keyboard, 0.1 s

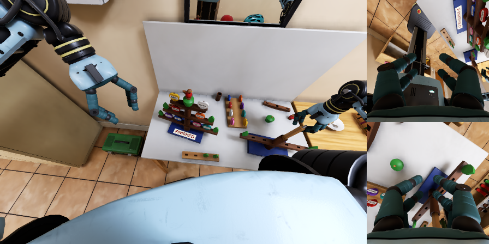R 548 498 269, 3 100 2, 34 0 -94, 20, tips 19 -18 131, 19 18 131, -19 18 131, -19 -18 131. L -165 271 192, 29 91 -31, 73 0 68, 43, tips 19 29 131, 19 -30 131, -19 -30 131, -19 29 131. Base. Head -14 60. Camera 661, 0 87 50, 100 0 0

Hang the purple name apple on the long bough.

R> a15 f5 w18 q6 l1
